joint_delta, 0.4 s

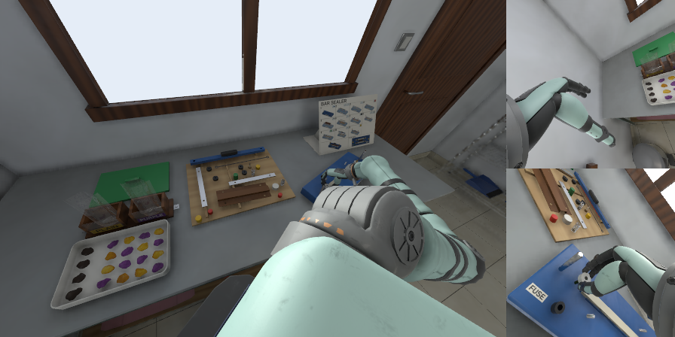R joints -47 35 51 96 105 -70 -27, 78 -639 887, 0 1 -100, 99 -17 0, 15, tips 12 25 105, 20 52 106, 6 52 106. L joints 13 130 20 107 143 -83 55, 385 328 1345, 0 0 -100, -100 0 0, 81, tips 13 10 103, 18 -89 104, 3 -90 105. Torso joints 318. Base. Head -52 44. Camera 68 -65 1450, 41 -57 -72, -79 -62 4

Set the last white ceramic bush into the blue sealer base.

R520489487478486510475485t501508498i499495498m500497499
